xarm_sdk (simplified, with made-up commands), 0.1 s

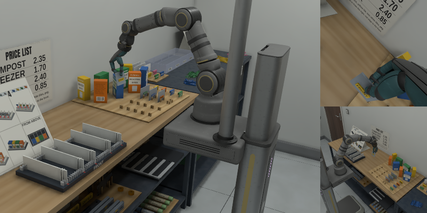R 524 -60 226, -35 8 -93, 94 2 -35, 0, tips 12 32 104, 17 45 104, 4 44 103. Base. Camera -379 1437 757, 39 -85 -36, -90 -44 6
arm.set_servo_cartesian([524.3, -60.1, 226.1, -159.4, -4.6, 89.8])
arm.set_gripper_position(0)
arm.move_thumb(12.2, 32.5, 104.3)
arm.move_index(17.4, 44.9, 104.0)
arm.move_middle(3.9, 43.8, 102.9)
base.move(0.0, 0.0, 0.0)

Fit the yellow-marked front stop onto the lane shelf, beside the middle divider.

arm.set_servo_cartesian([526.1, 28.9, 234.2, -158.5, -2.0, 89.8])
arm.move_thumb(13.4, 41.7, 101.1)
arm.move_index(17.1, 40.2, 102.0)
arm.move_middle(4.0, 39.5, 100.6)
base.move(0.1, -0.1, 0.0)
